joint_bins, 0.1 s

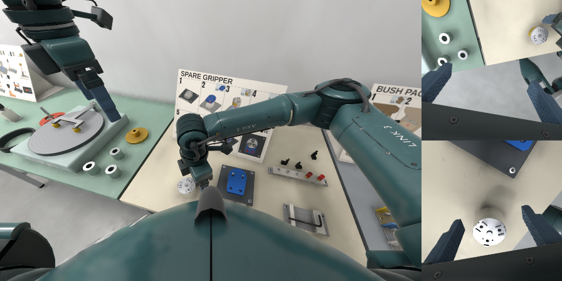R joints 87 8 -98 110 -95 83 -15, 318 41 931, 0 0 -100, -89 -45 0, 84. L joints 123 56 -93 113 -64 106 19, 370 240 1174, 0 2 -100, -65 -76 -1, 110. Torso joints 420. Base. Head 0 48. Camera 108 1 1346, 67 0 -74, 0 -100 0

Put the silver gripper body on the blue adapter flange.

127 121 128 122 127 129 142 194 128 128 128 128 128 128 128 255 128 128 128 128 128 128
